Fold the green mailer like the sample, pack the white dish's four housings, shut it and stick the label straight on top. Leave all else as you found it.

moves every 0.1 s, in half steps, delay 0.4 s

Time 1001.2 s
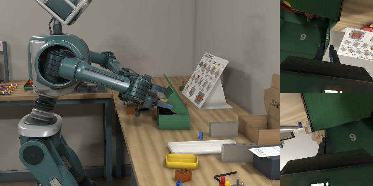C513 R540618670596529498502499600002e501582599 L534606717593536505498491600020e455579785

L492430494536572551540
L517438477528574555533
L537452461524568555500
L550468448520558551500
L554482444519548545500
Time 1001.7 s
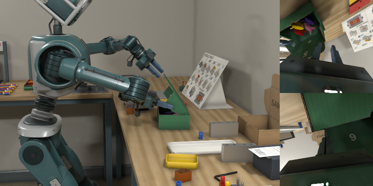C513 R540618670596529498502499600002e501582599 L529586719568574500550454574035e458560785

L550504448517544543500
L541528453517540541500
L537544457519538539500
L527538469515528530500
L512518486508514514500
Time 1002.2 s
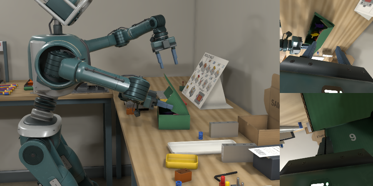C513 R540618670596529498502499600002e501582599 L540577707523597491595480525064e475547767

L504504500
hold
hold
hold
hold
